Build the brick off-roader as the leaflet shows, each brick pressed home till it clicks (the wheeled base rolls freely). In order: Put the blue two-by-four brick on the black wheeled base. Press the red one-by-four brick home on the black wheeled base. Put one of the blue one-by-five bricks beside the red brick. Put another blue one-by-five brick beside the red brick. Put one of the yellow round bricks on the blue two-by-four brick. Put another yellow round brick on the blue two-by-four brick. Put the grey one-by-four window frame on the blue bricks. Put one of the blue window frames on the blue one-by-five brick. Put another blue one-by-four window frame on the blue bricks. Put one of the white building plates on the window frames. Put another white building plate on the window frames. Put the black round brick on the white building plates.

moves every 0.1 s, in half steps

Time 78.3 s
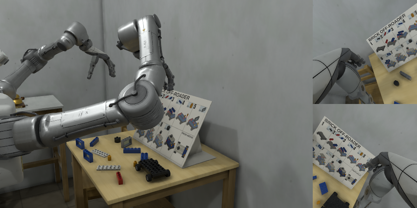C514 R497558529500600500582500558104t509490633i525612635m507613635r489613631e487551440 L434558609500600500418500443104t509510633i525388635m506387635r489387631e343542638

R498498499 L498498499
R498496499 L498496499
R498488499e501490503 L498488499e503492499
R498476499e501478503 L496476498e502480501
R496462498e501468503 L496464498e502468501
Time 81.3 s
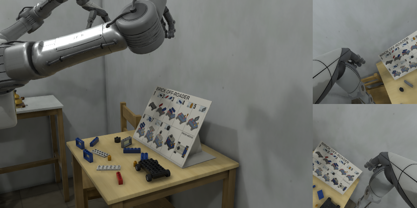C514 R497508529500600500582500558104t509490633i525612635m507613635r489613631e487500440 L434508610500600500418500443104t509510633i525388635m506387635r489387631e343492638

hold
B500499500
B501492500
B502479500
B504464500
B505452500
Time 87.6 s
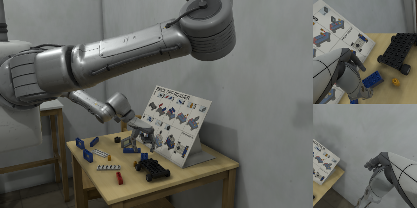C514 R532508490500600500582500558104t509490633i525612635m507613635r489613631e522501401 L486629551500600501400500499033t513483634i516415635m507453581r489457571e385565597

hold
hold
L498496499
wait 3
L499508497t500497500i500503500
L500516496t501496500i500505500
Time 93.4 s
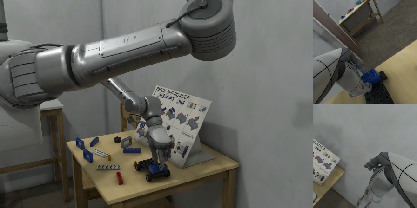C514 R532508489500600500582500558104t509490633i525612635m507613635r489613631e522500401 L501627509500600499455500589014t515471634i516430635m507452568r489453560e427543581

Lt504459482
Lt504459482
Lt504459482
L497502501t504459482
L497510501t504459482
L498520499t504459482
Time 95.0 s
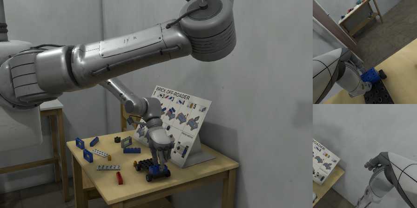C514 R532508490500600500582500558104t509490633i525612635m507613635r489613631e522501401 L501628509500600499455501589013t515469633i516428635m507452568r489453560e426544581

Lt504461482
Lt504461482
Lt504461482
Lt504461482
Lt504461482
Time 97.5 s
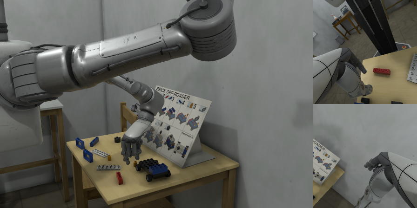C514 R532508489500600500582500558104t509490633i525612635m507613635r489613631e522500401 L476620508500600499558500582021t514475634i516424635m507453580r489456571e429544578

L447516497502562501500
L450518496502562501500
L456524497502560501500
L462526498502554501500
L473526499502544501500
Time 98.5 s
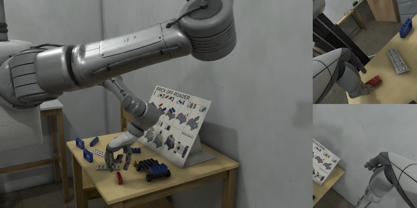C514 R532508490500600500582500558104t509490633i525612635m507613635r489613631e522500401 L463628507500600500597500525021t514475634i516424635m507453580r489456571e436547570

hold
L502510496t501497500i500503500
L505522494t501495500i500505500
L503530495
L500530500t501496500i500505500
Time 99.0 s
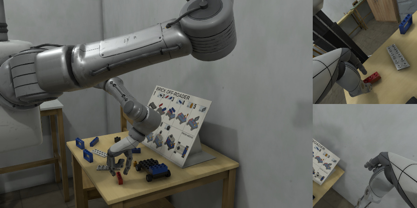C514 R532508489500600500582500558104t509490633i525612635m507613635r489613631e522500401 L464632506500600500597501525015t515471634i516428635m507453580r489456571e437550568

L499524502t500497500i500505500
L497516501t500497500i500505500
Lt500497500i500505500
Lt501496500i501505500
Li501505500
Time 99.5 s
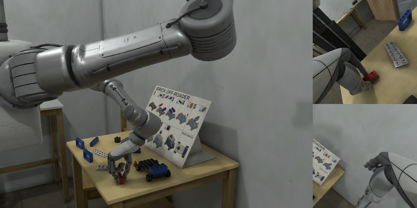C514 R532508490500600500582500558104t509490633i525612635m507613635r489613631e522500401 L464636506500600500597500525007t516467634i517435636m507453580r489456571e437552567

Lt501496500i501505500
Lt500493498i501508497
L497496501500498500500t502477491i504523489m500500497r500500497
L497486501500492500500t504462482i507536479
L499472502500484500500t505459479i508538477m500500496r500500497
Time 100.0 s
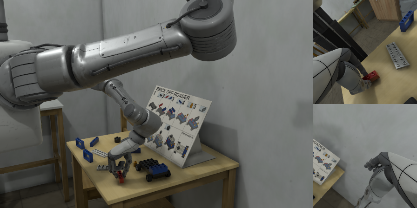C514 R532508489500600500582500558104t509490633i525612635m507613635r489613631e522500401 L464635506500600500596500529002t516464634i518439635m507452577r489456569e436552568

L503464506500470500500t505459479i508538477m500500497r500500497
L510464515498454499500t505459479m500500497r500500497
L517466523498444499500t505460479m500500497r500500497e466482543
L521470529498440499500t505460479m500500497r500499497e463482544
L526474532498440499500t505460479m500500497r500499497e463484541
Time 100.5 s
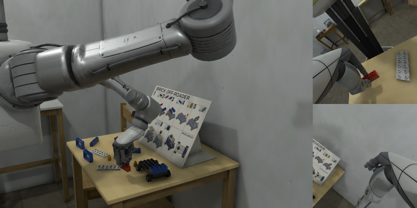C514 R532508490500600500582500558104t509490633i525612635m507613635r489613631e522500401 L469626511500600500574500568002t516463633i518438635m507452573r489456564e429547578

L528478533498440499500t505460479i508539476m500500497r500499497
L530480534498440499500t505460479m500500497r500499497
L530484534498440499500t505460479m500500497
L529488535498440499500t505460479m500499498r500499499
L529490535498438499500t505460479e462490530
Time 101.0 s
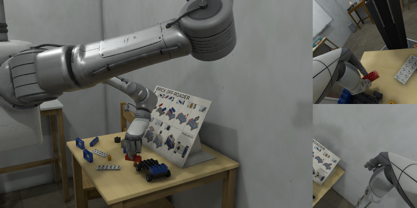C514 R532508490500600500582500558104t509490633i525612635m507613635r489613631e522500401 L478622520500600499527501596002t516463633i518438635m507451568r489454560e419545587

L531494536496438498500t505460479e466490525
L532496537496440498500t505460479m500500499r500499500
L531500536498440499500t505460479
L529504535498440499500t505460479
L525508529498446499500t505460479
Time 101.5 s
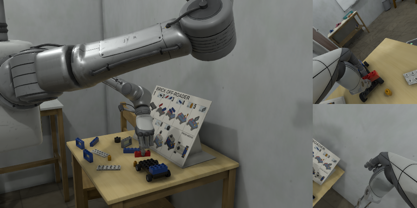C514 R532508490500600500582500558104t509490633i525612635m507613635r489613631e522500401 L486622530501600497473503596002t516463633i518438635m507451567r489453560e410542593

L519514524498454499500t505460479e486494509
L510518515500468500500t505460479e494498503
L503516506501480498500t505460479e497504501
L500510500t505460479
Lt505460479
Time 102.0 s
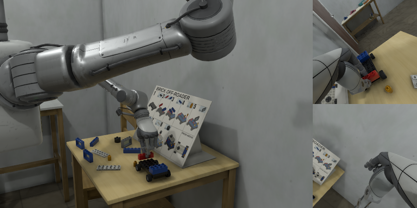C514 R532508490500600500582500558104t509490633i525612635m507613635r489613631e522500401 L489626532502600497453504588002t516463633i518438635m507451567r489453560e407541595

Lt505460479
L496498498t505460479
Lt505460479
L499500497502498501500t505460479
L502502496501496503500t505460479
Lt505460479
L500502500t505460479
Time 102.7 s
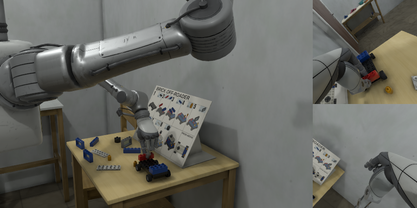C514 R532508490500600500582500558104t509490633i525612635m507613635r489613631e522500401 L489626532501600497452503587002t516463633i518438635m507451567r489453560e408541594

L497502501t505460479
L498504499t505460479
L498504499t505460479
Lt505460479
Lt505460479
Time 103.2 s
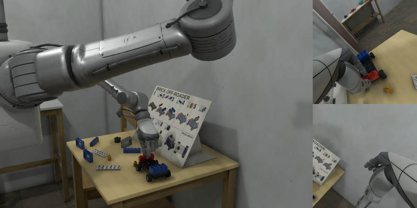C514 R532508490500600500582500558104t509490633i525612635m507613635r489613631e522500401 L489627532501600497452503587002t516463633i518438635m507451567r489453560e408542594

L498500499t505460479
L496500500t505460479
L494500499t505460479
Lt505460479
L498500499t505460479
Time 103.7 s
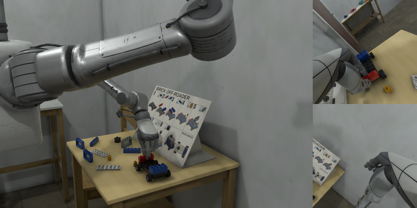C514 R532508490500600500582500558104t509490633i525612635m507613635r489613631e522500401 L489628532501600497452503587002t516463633i518438635m507451567r489453560e408542594

Lt505460479
Lt505460479
Lt505460479
Lt505460479
Lt504469486i506531484
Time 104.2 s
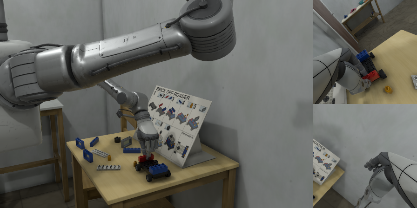C514 R532508490500600500582500558104t509490633i525612635m507613635r489613631e522500401 L489628532501600497452503587002t516463633i518438635m507451567r489453560e408542594

Lt501489497i502511496
L498498499t500501500i500499500
hold
hold
Lt500500499i500500499
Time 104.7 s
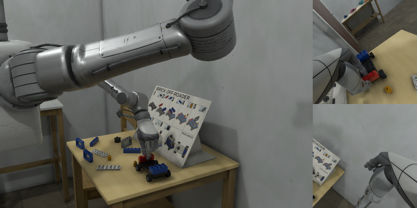C514 R532508490500600500582500558104t509490633i525612635m507613635r489613631e522500401 L489628532501600497452503587006t516465634i518436635m507451567r489453560e408542594

L497496501t500502500i500498500
L497490501t499506500i499493500m500501503r500501503
L498480499t499509500i499489500m500501505r500503506
L496464498t498510500i499488500m500501509r500503507
L497454496t498510500i499488500r500502507
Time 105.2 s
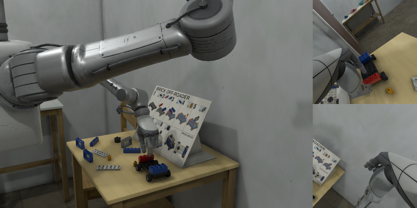C514 R532508490500600500582500558104t509490633i525612635m507613635r489613631e522500401 L489624532501600497452503587019t515474633i517425635m507453573r489456566e408540595

L504466488502502501500t498510500i499489500m499500506
L508484480t498511500i500489500m499500504r500500503
L510492476502502501500t498511500i500489500
L509496473503502499500t498511500i500489500e525494486
L510500472t498510500i500491500
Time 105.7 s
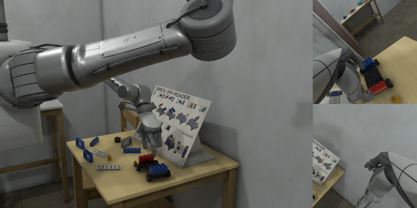C514 R532508490500600500582500558104t509490633i525612635m507613635r489613631e522500401 L492619527500600499453501588047t512492634i516405635m506453580r489457571e411537593

L511504470503502499500t499506500
L509506473
L507510479500502500500
L504510488500502500500
L499508497
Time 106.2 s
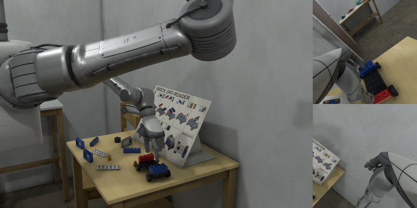C514 R532508490500600500582500558104t509490633i525612635m507613635r489613631e522500401 L494622521500600500455500589053t511497634i516402635m506453580r489457571e417539590

hold
hold
hold
L496504498504494502500
L495508497505488503500
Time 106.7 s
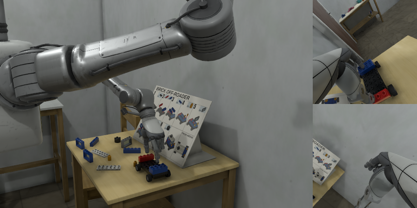C514 R532508490500600500582500558104t509490633i525612635m507613635r489613631e522500401 L494623522499600502452498588053t511497634i516402635m506453580r489457571e417539589

L495508497
L497506501
L497506501
L497506501498500499500
L497510501496500498500
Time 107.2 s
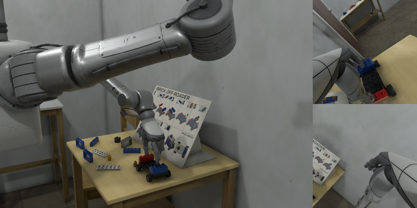C514 R532507489500600500582500558104t509490633i525612635m507613635r489613631e522500401 L494624521499600501450499587054t511497634i516401635m506453580r489457571e417540589

L496514503
L496518503498500499500i500501501
L496522503
L496524503498500499500
L495526504i501507501e502512496
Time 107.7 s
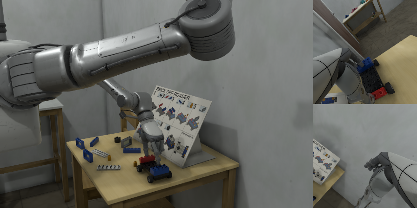C514 R531507489500600500582500558104t509490633i525612635m507613635r489613631e522500401 L494625521502600498450503587057t511497633i515395635m506453580r489457571e415542590

L496524507497500501500i501509501
L497522505496500500500t500499501i501511502
L497520505496500500500i501511501
L497516505496500500500t500496501i501513502
Li501514501
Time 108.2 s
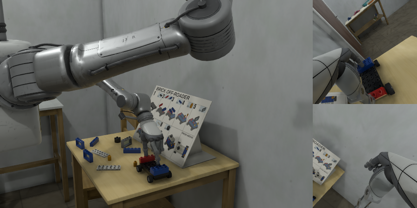C514 R532507490500600500582500558104t509490633i525612635m507613635r489613631e522501401 L494625521504600494449507586059t510501633i516398635m506453580r489457571e414543591

Lt501494501i501513501
L497510501504502502500t501493501i501513501
L498502499507502504500t501494501i500506501
L499486497507500504500t500499500i499495500
L496484495507500504500t500502499i499492499
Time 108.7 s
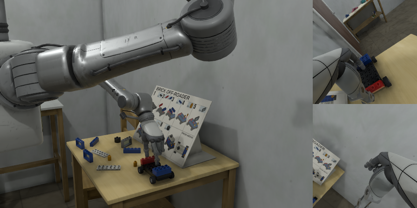C514 R532508490500600500582500558104t509490633i525612635m507613635r489613631e522500401 L494626522501600498449502586049t511494634i517406636m506453580r489457571e415542590

L495486497
L496488498t500502500
L497488501502500501500i500499500
L497486501
L498488499
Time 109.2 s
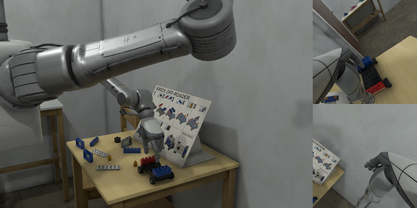C514 R532508490500600500582500558104t509490633i525612635m507613635r489613631e522500401 L494622522500600500450500586053t511497634i516402635m506453580r489457571e416539590

hold
hold
hold
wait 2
L508504481500496500500
L518508466500494500500
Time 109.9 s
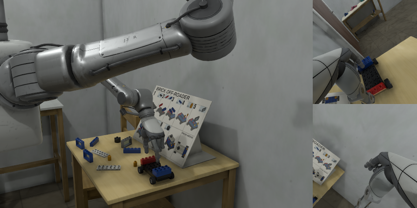C514 R532508490500600500582500558104t509490633i525612635m507613635r489613631e522500401 L494622521500600500449500586053t511497634i516402635m506453580r489457571e417539589

L515510472500494500500
L504508488
L496508500497500496500
L495510502496500495500
L495514504495500497500e495512502
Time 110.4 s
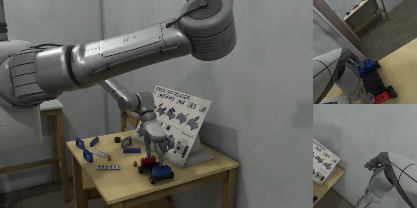C514 R532507489500600500582500558104t509490633i525612635m507613635r489613631e522500401 L497624516501600499447501585055t511499634i516402635m506453580r489457571e419542588

L495520504493500496500e495514502
L495526504491500495500i500499500e489524503
L495532504488500496500t501495500
hold
Lt501493501
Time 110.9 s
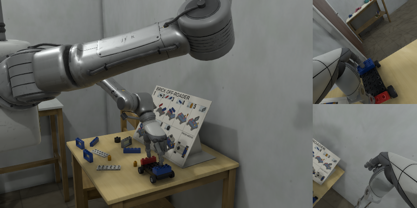C514 R531507489500600500582500558104t509490633i525612635m507613635r489613631e522501401 L497624517503600497447505584057t511499633i517400635m506453580r489457571e418542588

L494526503496500500500t501494501
L495518502499500502500t501494501
L496510500501500503500t501493501i498502501
L496504498501500503500
L496500498499502502500t501493501
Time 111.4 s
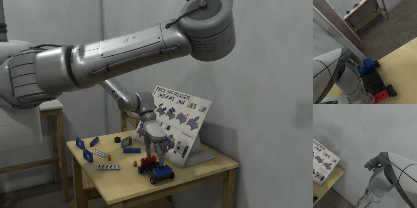C514 R532508490500600500582500558104t509490633i525612635m507613635r489613631e522501401 L497624517500600501446500584055t511497634i516399636m506453580r489457571e420541587

L496496500i500504500
L496490500498500499500
L496486500i500504500
L496488500t499503500i501500500
Lt499504500i500499500
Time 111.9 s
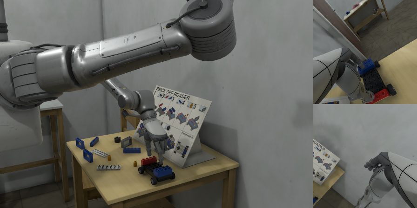C514 R532507490500600500582500558104t509490633i525612635m507613635r489613631e522500401 L497622517500600500447500585048t511492634i516403636m506453580r489457571e419540588

hold
Lt500502499
hold
hold
Lt500501500
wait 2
L500502496504498502500
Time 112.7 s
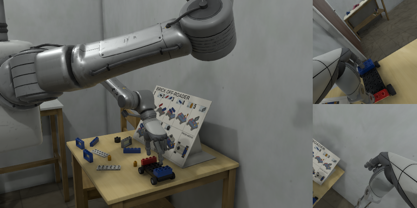C514 R532507490500600500582500558104t509490633i525612635m507613635r489613631e522500401 L497622517500600500447500585053t511497634i516402636m506453580r489457571e419540588

L504506493505498503500
L503508495504498502500
L499506497
L496506500
L496510500498500499500i501500500
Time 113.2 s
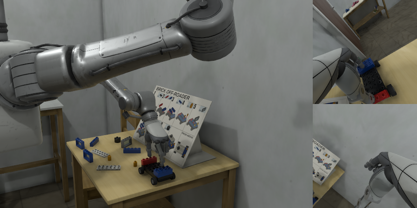C514 R532508489500600500582500558104t509490633i525612635m507613635r489613631e522500401 L498624516499600502446497584054t511497634i516401636m506453580r489457571e421540586

L496514500498500499500
L495520502498500499500
L495526502
L495530504499500502500i501506501
L495534504499500502500i502507501
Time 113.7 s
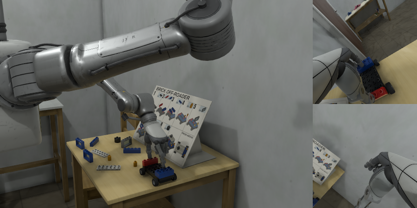C514 R531507489500600500582500558104t509490633i525612635m507613635r489613631e522500401 L498625515502600498446503584057t511497634i515395634m506453580r489457571e419543587

L495536506499500502500i502510501
L494530508499500502500i502515502
L494524508499500502500i502520503
L493520505499498502500i502523504
L493516505501498503500t501497501i502525504
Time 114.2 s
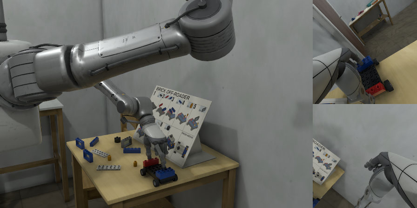C514 R532508490500600500582500558104t509490633i525612635m507613635r489613631e522501401 L498627516507599491446512583062t510499633i516391633m506453580r489457571e416547589

Li502526503
L495516502t501495500i502525502
L496510500511500510500t501493501i501524502
L496502500514500512500t501492501i501524502
L496498498517500511500t501491501i501524501e531472485
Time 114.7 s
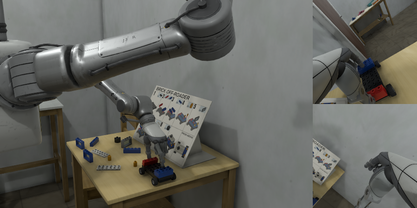C514 R532507490500600500582500558104t509490633i525612635m507613635r489613631e522501401 L498625516505600492446509583059t510502633i516400636m506453580r489457571e416545589

L496496498515500510500t502489501i502522500
L496496500513500509500t502489501
L498486499t500501500i499488500
L496484498t499504500i498482500
L496482500t499505499i498484499
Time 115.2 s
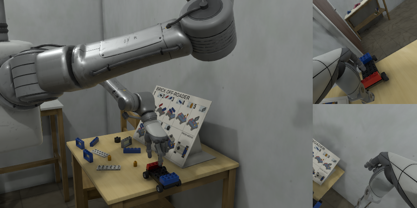C514 R532507490500600500582500558104t509490633i525612635m507613635r489613631e522500401 L497624516500600500445500584047t511494634i517409636m506453580r489457571e420540587

Li500492499
L497496501
hold
hold
hold
Ri499500500m500493500r500499500
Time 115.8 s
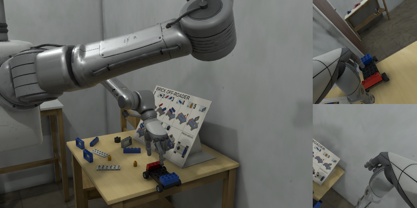C514 R532508490500600500582500558104t509490633i525612635m507613635r489613631e522500401 L497622516500600500445500584053t511497633i517401635m506453580r489457571e420539587

Ri496500500m499472494r499479500
Ri493500500m499446474r499445485
Ri493500499m500446451r500437458
Rr501457444
Ri498502499r502485458
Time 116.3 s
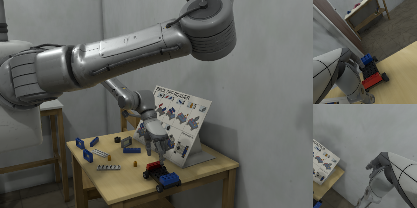C514 R532508490500600500582500558074t509490633i518609635m506551597r488549602e522500401 L497622516500600500445500584053t511497633i517401635m506453580r489457571e420539587

hold
Rm501499494r501500494
R496502498t501504501i499500500 L498494499t501497500i500502500
R494516486502506501500t501507501i500496500m500500496e497502476 L497478501t501493500i500506500
R492538473505512503500t502509500i500493500e493506453 L491462509502502501500t502490500i500509500
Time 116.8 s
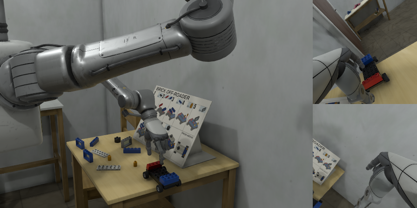C514 R532509489499600500582500557067t509494634i516607636m507547581r490543571e522500399 L497621516500600500445500584049t511494633i517404635m506453580r489457571e420538587

R486566466508520506500t501504500i500496500e494522443 L474462532504502502500t502489501i500510500
R483590468511528508500t501503500i500496500e496536448 L460472554505504503500t502489501i500511500
R478608477511534510500i500499500 L455490569507504504500t502490500i500511500
R475616487510536512500t500512501i500488501m500500498r500501499 L457504568506504505500t501492500i499511500
R473620495510540515500t500501500i500499500m501500500r500501500 L467516550504502505500t501494500i500505500
